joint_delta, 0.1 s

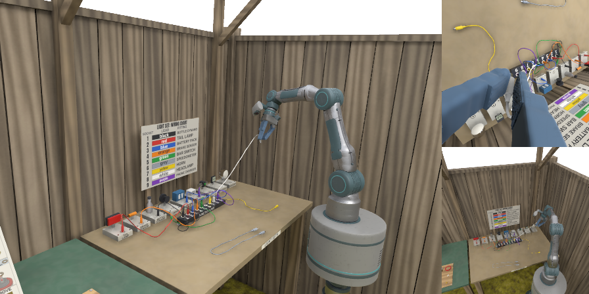R joints 26 17 84 26 87 8, 533 -124 1234, 8 45 -89, 59 69 41, 9. Torso joints 188. Base. Camera -178 1619 1619, 47 -85 -23, -87 -49 5

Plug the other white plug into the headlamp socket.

R548531401469544444496
